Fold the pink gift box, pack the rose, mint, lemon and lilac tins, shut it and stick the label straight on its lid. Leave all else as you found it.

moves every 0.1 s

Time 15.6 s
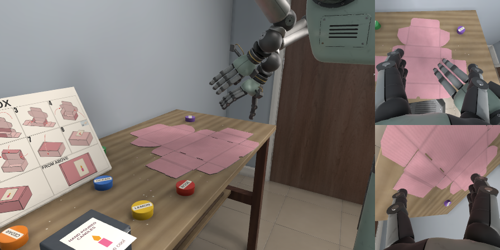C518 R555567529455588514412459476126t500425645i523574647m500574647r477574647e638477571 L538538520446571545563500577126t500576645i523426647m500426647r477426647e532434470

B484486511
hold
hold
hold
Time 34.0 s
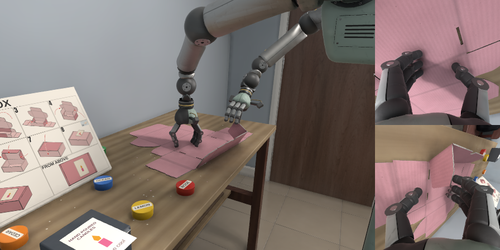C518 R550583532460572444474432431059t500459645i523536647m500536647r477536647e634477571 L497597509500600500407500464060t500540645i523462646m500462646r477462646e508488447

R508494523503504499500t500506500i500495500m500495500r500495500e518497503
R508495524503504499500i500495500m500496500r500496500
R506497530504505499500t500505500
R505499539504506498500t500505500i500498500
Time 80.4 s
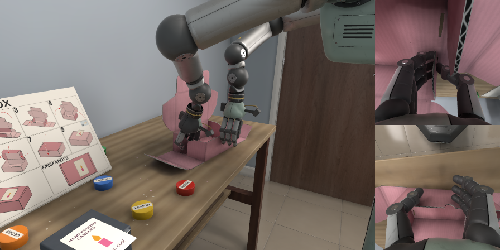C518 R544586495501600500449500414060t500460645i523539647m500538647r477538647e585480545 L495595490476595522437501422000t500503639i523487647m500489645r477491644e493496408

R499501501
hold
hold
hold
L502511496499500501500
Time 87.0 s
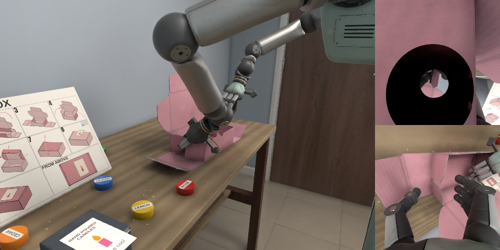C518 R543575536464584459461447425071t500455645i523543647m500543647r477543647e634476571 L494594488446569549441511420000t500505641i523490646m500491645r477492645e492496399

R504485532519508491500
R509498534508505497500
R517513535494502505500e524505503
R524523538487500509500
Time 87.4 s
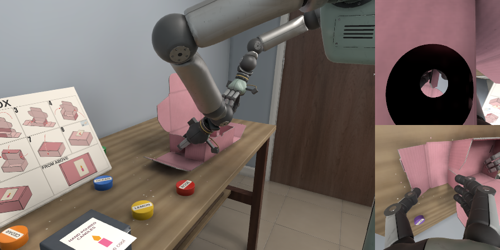C518 R549575553463588469454454424071t500455645i523543647m500543647r477543647e638472572 L494594488446568549442511420000t500505641i523490646m500491645r477492645e492496400

R525525536486500510500
R517517522491500506500
R505505507 L500517497
hold
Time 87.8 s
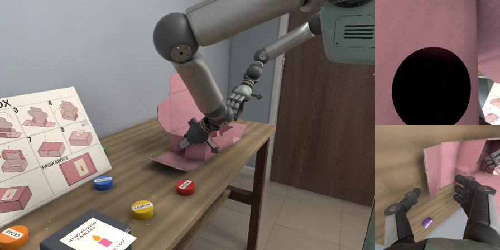C518 R554580561457581460458443430071t500455645i523543647m500543647r477543647e645477572 L494594488446569549441511420000t500505641i523490646m500491645r477493645e492496400

hold
hold
hold
R498509499498499502500t500497500i500503500m500503500r500503500
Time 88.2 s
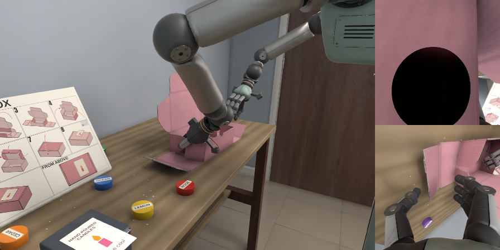C518 R554580561457581460458443429071t500455645i523543647m500543647r477543647e645477572 L494594488446568549442511420000t500505641i523490646m500491645r477493645e492496400

R496517498495499505500
R496521497494499505500m500502500
R495519497495499504500m500501500r500502500
R491513490t500498500i500502500m500501500r500502500
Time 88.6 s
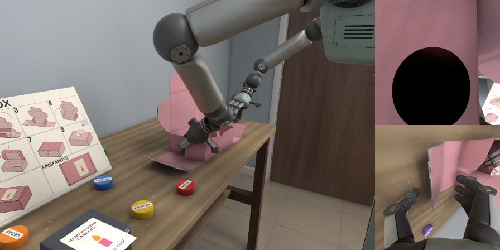C518 R552589559453574453463435434075t500453645i523546647m500546647r477546647e642484570 L494594488446568549442511420000t500505641i523490646m500491645r477493645e492496400

R486507480501500500500t500498500m500502500r500502500
R482504473507501495500t500498500r500502500
R479503469512502491500t500498500i500502500m500502500e478494499
R478502469513503491500t500497500m500502500r500502500e473493498
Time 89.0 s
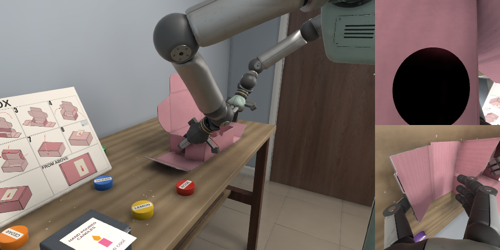C518 R546591550457581461458444429078t500451645i523547647m500547647r477547647e636484570 L494594488446568549442511420000t500505641i523490646m500491645r477493645e492496400

R480501471512502492500t500498500
R485496477508501494500t500498500i500502500m500502500r500502500
R488489483t500498500 L500517497
R491485487494499504500t500498500i500503500m500503500r500503500
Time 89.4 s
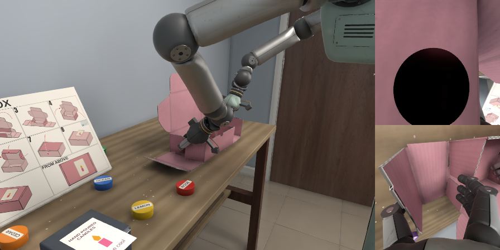C518 R539589541464589472452457424087t500445645i523549647m500549647r477548647e628482569 L494594488446568549442511420000t500505641i523490646m500491645r477493645e492496400

R493483489487498509500t500502500m500502499
R495482490484497511500t500503501i500505500m500505500r500505500
R495482490484496512500t500508501i500502499m500502499r500502499
R495484490484497513500t500507501i500505499m500504500r500505499
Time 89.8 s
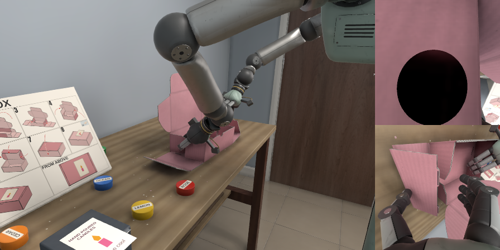C518 R537581537452574454463435433099t500436643i523552647m500553646r477552647e635484570 L494594489446568549442511420000t500505641i523489646m500491645r477493644e492496400

R495485490484498513500t500512502i500502500m500501500r500502500
R495486490483498514500t500511503i500505500m500504500r500505500 L500517496
R495486490483498514500t500516503i500501500m500501500r500501500
R494487488483498515500t500517504i500503500m500504500r500503500
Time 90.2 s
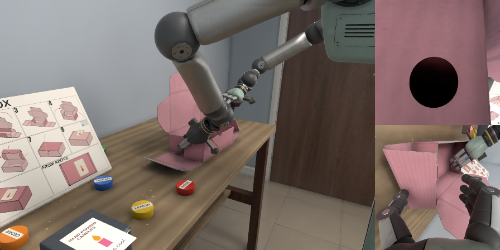C518 R538574537441556441476419447108t500430642i523556647m500555646r477556647e642487569 L494594488444568548441509420000t500505641i523488646m500491645r477494644e492496401

R492489485482499516500t500518505i500504500m500505500r500504500 L502516497
R491491482481500517500t500520506 L502515498
R491496482481500516500t500522506i500501500m500501500r500501500 L503514499
R490501479482500515500i500501500r500501500 L504513500
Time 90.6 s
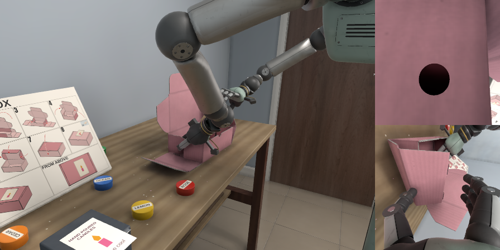C518 R536568535433536435489409461095t500446646i523559647m500559647r477559647e646493567 L493594488443567548442508419000t500506641i523489646m500492645r477495644e492496401

R493508484484502513500t500501501i500499500m500498500r500498500
R499514494488505510500t500486499i500496500m500495500r500495500
R503520501492505507500t500481498i500492500m500492500r500491500
R503518503496504503500i500489500m500490500r500489500 L502512498
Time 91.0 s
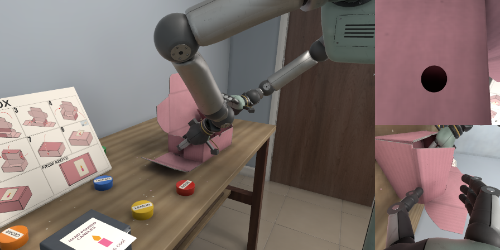C518 R534571532426516435501403476077t500460646i523556647m500555647r477555647e646506561 L493594488443567548442508419000t500506641i523489646m500492645r477494644e492496402

R502511501i500489500m500489500r500489500
R499500501499500501500i500489500m500488500r500489500
Rt500505499i500499500m500499500r500499500
R500500499t500519500i500495500m500495500r500494500
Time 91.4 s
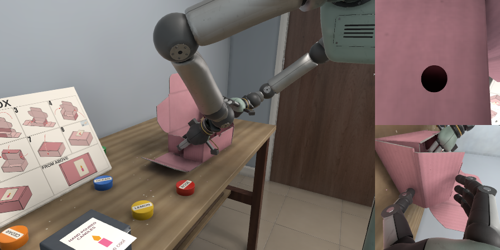C518 R534574532425514436501403477084t500442645i523544647m500543647r477543647e647508560 L493594488443567548442508419000t500506641i523489646m500492645r477495644e492496402

Rt500533497i500489499m500489499r500489499
Rt500540494i500483498m500482498r500482498 L503512499
Rt500534493i500483498m500483498r500483498
Rt500494501i500503501m500504501r500504501
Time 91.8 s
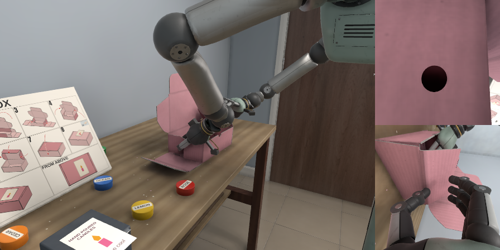C518 R534574532425514436501403477036t500476642i523531645m500530645r477529645e647508560 L493594488443567548442508419000t500506641i523489646m500492645r477495644e492496402

Rt500481503
Rt500474504i500510501
Rt500475502
Rt500474502
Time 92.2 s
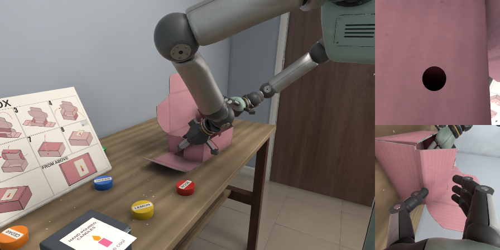C518 R534572532425513435502403478049t500472643i523538647m500538647r477538647e647507560 L493594488443567548442508419000t500506641i523489646m500492645r477495644e492496402

Rt500472502
Rt500475500 L503513499
Rt500476500i500498500m500498500r500499500
R496506497504504497500t500475500i500499500m500499500e501495503
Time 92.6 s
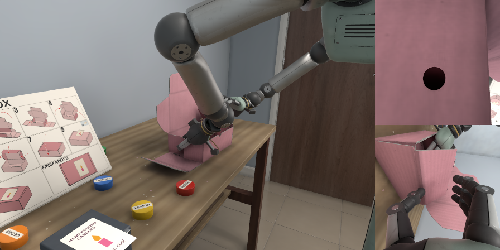C518 R534573532425514436502403477058t500462644i523539646m500538647r477538647e647507560 L493594488443567548442508419000t500506641i523489646m500492645r477495644e492496402

R491507493509508494500
R490501491512510493500i500499500
R495500492514511493500t500490498m500499500
R498501492515510493500t500507500 L503512499
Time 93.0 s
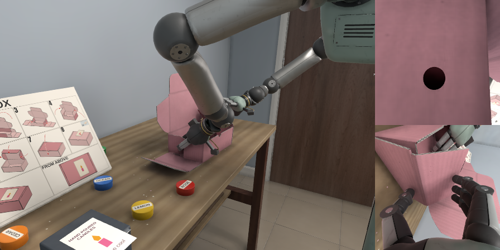C518 R531575529419533452487409460080t500440644i523538646m500538647r477538647e650502563 L493594488443567548442508419000t500506641i523489646m500492645r477495644e492496402

R497501494515509493500t500515501i500499500r500499500
R496501495516509494500t500520501i500499500m500499500
R497503495516508493500t500507501
R497503495517508493500t500505500i500497500m500497499r500497499
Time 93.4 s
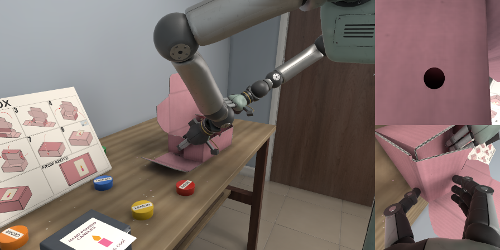C518 R530576527418548470474421445065t500454645i523538646m500537647r477537647e652500564 L493594488443567548442508419000t500506641i523489646m500492645r477495644e492496402

R496503495517508494500t500504500i500495500m500495500r500495500
R497505495517508494500t500505500i500494500m500495500r500495500
R497505496518507494500t500506500i500494500m500495500r500495500e484504499
R497505497518507494500t500508499i500493499m500494499r500494499
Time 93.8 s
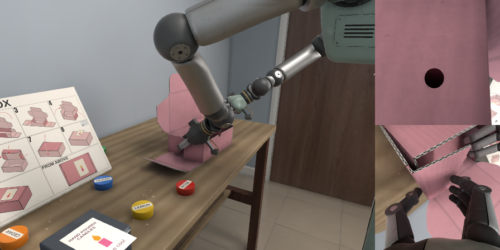C518 R529577526421560493461440430057t500458645i523534647m500532647r477532647e648501564 L493594488443567548442508419000t500506641i523489646m500492645r477495644e492496402

R497505498518507494500t500504500i500495500m500497500r500497500
R498506499518506494500m500498500r500498500
R499505500517506494500i500498500
R500504501516507495500
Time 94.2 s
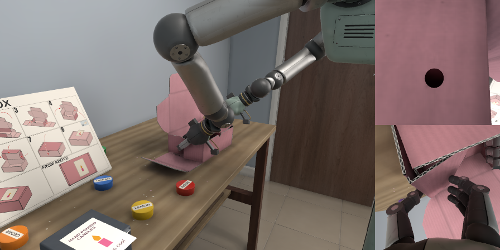C518 R528580526427566520448467421050t500462645i523531647m500529646r477529646e640505561 L493594488443567548442508419000t500506641i523489646m500492645r477495644e492496402

R500504501515506496500
R500504501512505495500
R500501502509505495500
R500500503506505496500
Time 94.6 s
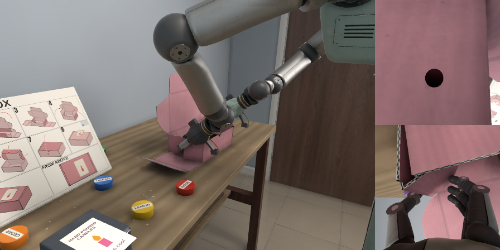C518 R529580526434566536441483421049t500462645i523531646m500529646r477529646e632508558 L493594488443567548442508419000t500506641i523489646m500492645r477495644e492496402

R501500504505504496500
R502501504503503497500
R502502505502502499500
hold
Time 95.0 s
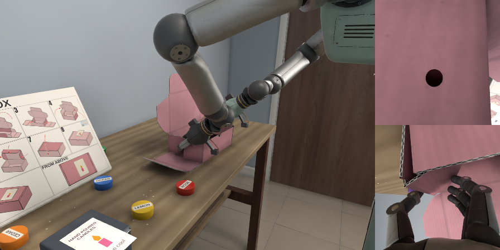C518 R529580527437567540438488423049t500462645i523535647m500529646r477529646e630509557 L493594488443567548442508419000t500506641i523489646m500492645r477494644e492496402

R501502504501501499500
hold
hold
hold
hold
hold
hold
hold
hold
hold
hold
hold
hold
R500502503
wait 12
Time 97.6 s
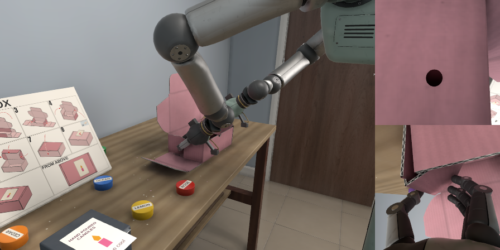C518 R529580527438567540437488423049t500462645i523536647m500529646r477529646e631509557 L493594488443567548442508419000t500506641i523489646m500492645r477494644e492496402

hold
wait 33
R500503503
R500506503
R500507503
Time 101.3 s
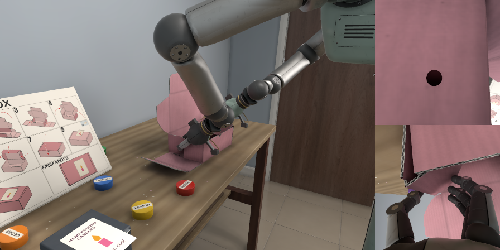C518 R529581527438567540437488423049t500462645i523536647m500529646r477529646e630509557 L493594488443566548442508419000t500506641i523489646m500492645r477494644e492496402

R501509503
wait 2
L503512499
R501508503
hold
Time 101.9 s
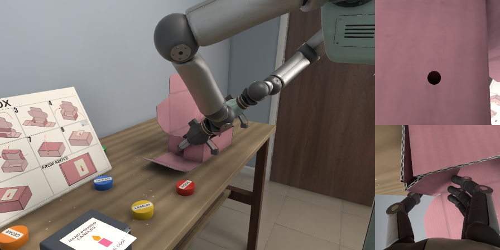C518 R529581527437567540437486423049t500462645i523535646m500529646r477529646e630509557 L493594488443566548442508419000t500506641i523489646m500492645r477494644e492496402

hold
R501506503i500495500m500501500r500501500
R500504502t500499500i500498501m500505500r500505500
R500502501502499499500i500501500m500508500r500508500
R499499500t500502500i500499500m500505500r500505500
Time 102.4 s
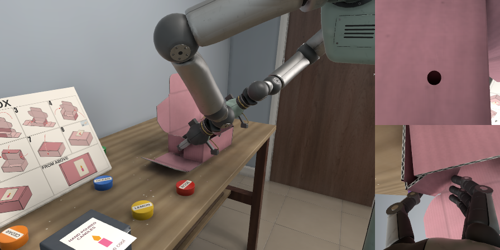C518 R529581527437567540438487423053t500461645i523536646m500532646r477532646e630509557 L493594488443566548442509419000t500506641i523489646m500492645r477494644e492496402

R500499501t500502500i500499500
R501500502501501499500i500499501
R501500503
Ri500497500
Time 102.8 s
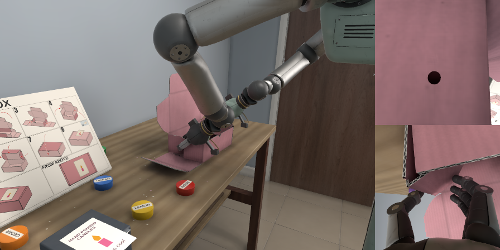C518 R529581528438567541437489423054t500463645i523538647m500535646r477535646e630509557 L493594488443566548442508419000t500506641i523489646m500492645r477494644e492496402

Ri500496500
R500501501t500502500i500499500m500498500r500498500
Rt500505500m500495500r500495500
hold
Rt500505500i500499500m500495500r500495500
Rt500505500i500499500m500495500r500495500
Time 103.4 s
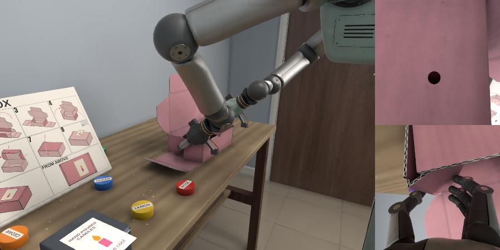C518 R529581528438567541437488423046t500467645i523538647m500530646r477530646e631509557 L493594488443566548442508419000t500506641i523489646m500492645r477494644e492496402

Rt500505500m500495500r500495500
Rt500505500m500495500r500495500
Rt500505500m500496500r500495500
Rt500505500i500499500m500496500r500495500
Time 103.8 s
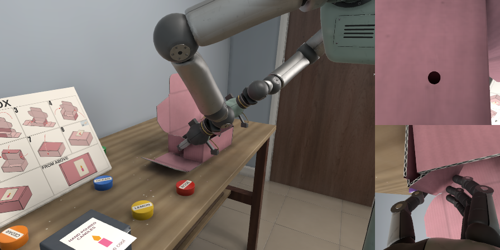C518 R529581528438567541437489423035t500472645i523538647m500525646r477525646e631509557 L493594488443566548442508419000t500506641i523489646m500492645r477494644e492496402

Rt500506500m500496500r500495500
Rt500505500m500496500r500496500
Rt500501500m500496500r500496500
Ri500500499m500496500r500496500
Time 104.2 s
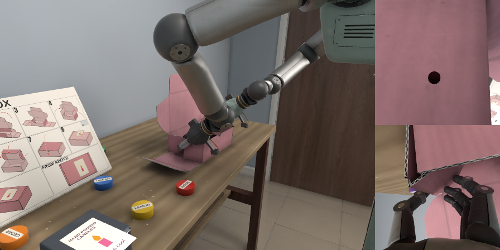C518 R529581528438567541437489423027t500476645i523539647m500521646r477520646e631509557 L493594488443566548442508419000t500506641i523489646m500492645r477495644e492496402

Rm500496500r500496500
Rm500496500r500496500
Rm500496500r500495500
Rm500496500
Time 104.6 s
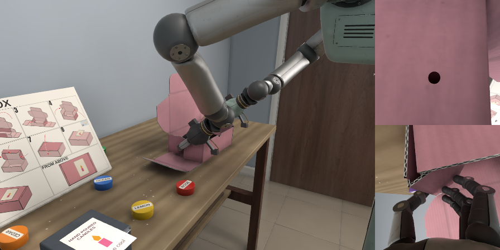C518 R529581528438567541437489423023t500475645i523539646m500516646r477515646e630509557 L493594488443566548442508419000t500506641i523489646m500492645r477494644e492496402

Rm500499500r500495500
Ri500500501m500501500r500495500
Rr500495500
Rr500495500
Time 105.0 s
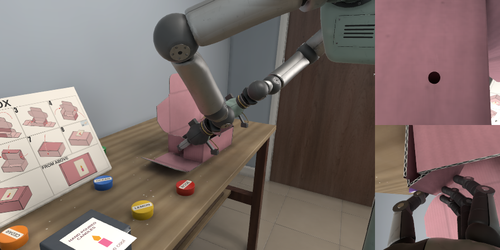C518 R529581528438567541437489423024t500475645i523540647m500516647r477510647e630509557 L493594488443566548442508419000t500506641i523489646m500492645r477494644e492496402

Rr500495500
Rt500502500r500501500
Rt500507498i500497500m500497499r500499499
hold
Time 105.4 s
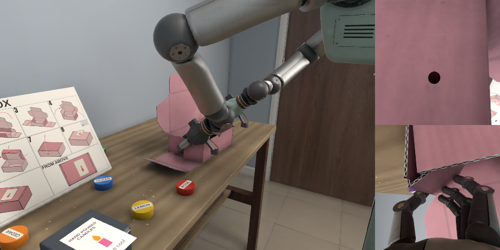C518 R529581528438567541437489423023t500476645i523540647m500516646r477507646e630509557 L493594488443566548442508419000t500506641i523489646m500492645r477494644e492496402

Rt500507498i500495499m500496499r500498499
Rt500507498i500495499m500495499r500498499
Rt500507498m500494498r500497499
Rt500508498i500497500m500493498r500497499
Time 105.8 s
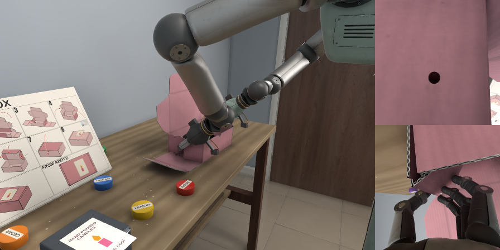C518 R529581528438567541437489423019t500479644i523536646m500516646r477505645e630509557 L493594488443566548442508419000t500506641i523489646m500492645r477494644e492496402

Ri500497500m500493498r500497499
Rt500508497i500496500m500492498r500497499
Rt500509497m500491497r500497499
Rt500509497i500496500r500497500
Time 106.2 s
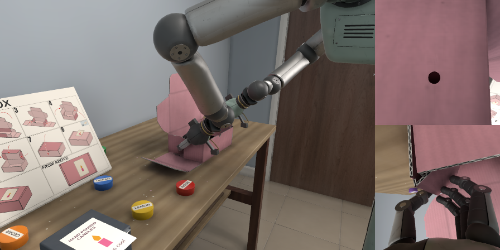C518 R529581528438567541437489423014t500482644i523532646m500514646r477502644e630509557 L493594488443566548442508419000t500506641i523489646m500492645r477494644e492496402

R500502500t500510497m500491497r500497499
R500504500t500510496i500496499m500490497r500496499e497498500
R500506500t500510496i500496499m500489496r500496499
R500506500t500509497i500496499m500488496r500496499
